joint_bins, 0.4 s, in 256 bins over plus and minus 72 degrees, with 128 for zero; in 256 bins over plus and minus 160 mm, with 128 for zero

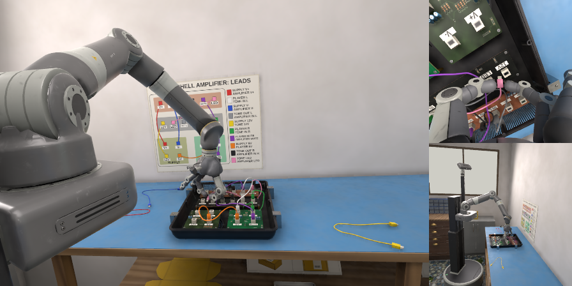R joints -32 63 -38 94 -106 -56 79, 625 70 40, -3 11 -99, 20 97 10, 15, tips 0 -20 158, 30 124 157, 0 18 160, -30 123 159. Torso joints 892. Base. Camera -128 -424 437, 85 50 -19, 49 -87 -8

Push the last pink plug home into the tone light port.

128 128 128 128 128 128 128 2 128 131 128 128 128 128 128 123 128 128 128 128 128 128 128 128
